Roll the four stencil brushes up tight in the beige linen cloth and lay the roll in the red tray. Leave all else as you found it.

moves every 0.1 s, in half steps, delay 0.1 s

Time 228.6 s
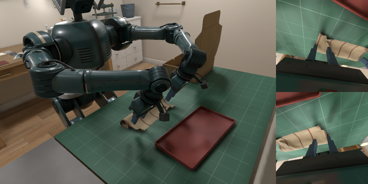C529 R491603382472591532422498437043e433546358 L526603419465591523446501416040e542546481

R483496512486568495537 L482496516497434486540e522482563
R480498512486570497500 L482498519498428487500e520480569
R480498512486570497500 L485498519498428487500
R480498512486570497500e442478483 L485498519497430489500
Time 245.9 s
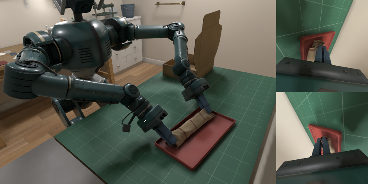C529 R521609356564563457456577546006e424543353 L562610394539564433544424453002e548550502

hold
hold
hold
hold
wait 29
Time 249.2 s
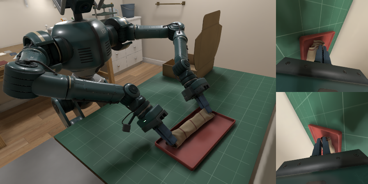C529 R521609356564563457456577546006e424543353 L562610394539564433544424453002e548550502

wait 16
R496500504 L496502504
R493500507 L490502510
R492502509 L490502513
R494502506500502500507 L492500511500500500511
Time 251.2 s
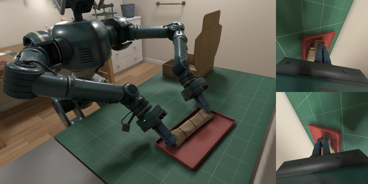C529 R521609357564563457456577546006e423543353 L561610395539564433544424453002e548550503

hold
R500498500500500500507 L500498500500500500510
R500496497 L504496499
R497494494 L507494501
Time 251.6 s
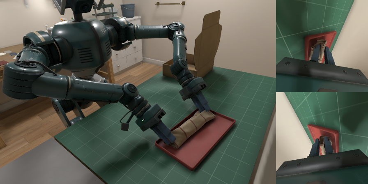C529 R520609357564563456456577547018e423543353 L560610396539564433544424453018e548550504

R490494493 L507496510e502492510
R482494496 L506496520e502492518
R473492499 L502490527e503492528
R469488503 L498486531
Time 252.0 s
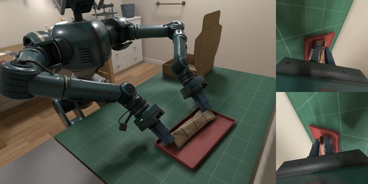C529 R518608356564563456456577547018e421543352 L561609398539564433544424453018e548549506

R468478510 L489478531
R472470517501500501532 L482470530500500500532
R474460525504500504500 L476460527504500504500
R474458530509500508500e483458503 L474456527510500510500e497456517
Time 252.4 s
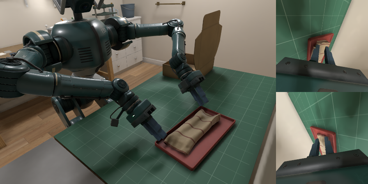C529 R512604358564564457456576547018e415540351 L559605405539564433544424453018e548547513

R470450534514500514500 L467450529514500514500e495446517
R468446539519500518500 L464446535520500517500
R467442540520500519500 L461442535520500519500
R470448537520500519500 L464446532520500519500
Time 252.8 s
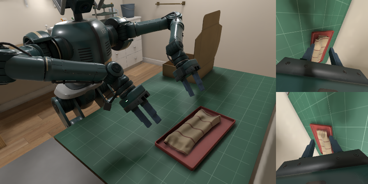C529 R506594365558572463450568554050e411530352 L553594411533573440551433446050e547537517

R482466524513500512500 L476466519513500512500
R494486509 L490488507
R500500500
hold
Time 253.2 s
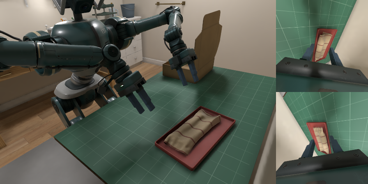C529 R501586371551580470444558560050e409525353 L548587416526581447556443440050e546532519

B501500500
B508500500
B520500500
B527500500
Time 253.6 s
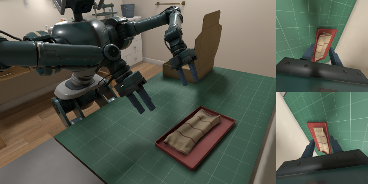C529 R502586370552580470444558560050e410525352 L549586415526581447556442440050e547532518

B522500500
hold
hold
hold
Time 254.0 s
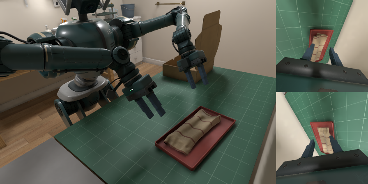C529 R509587364551581470444557560050e416525347 L556587409526581447556443440050e553532512

hold
hold
hold
R520516486512500514503 L514516480516498510503
